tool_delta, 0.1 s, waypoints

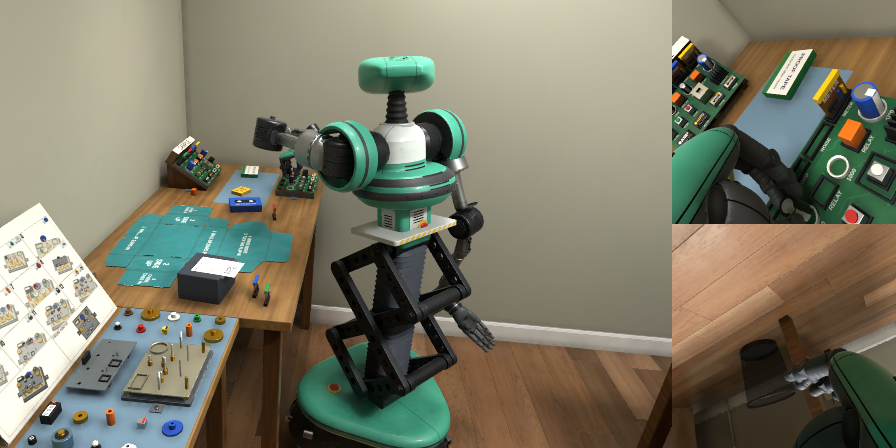R 592 1095 1532, 39 1 -92, 61 75 26, 96, tips 15 -12 123, 21 106 124, 4 106 125, -13 107 122, -28 104 102. L -125 680 1961, -3 100 4, 85 4 -52, 10, tips 15 -31 124, 24 -56 126, 6 -57 125, -10 -42 56, -22 -42 51. Base. Camera 1546, 3 41 91, 100 -7 0

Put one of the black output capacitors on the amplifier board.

Rt500500500i500500500m500500500r500500500l500500500 L500501504498498496490t501492498i499507498m501503499r500500500l501501501 B500500499
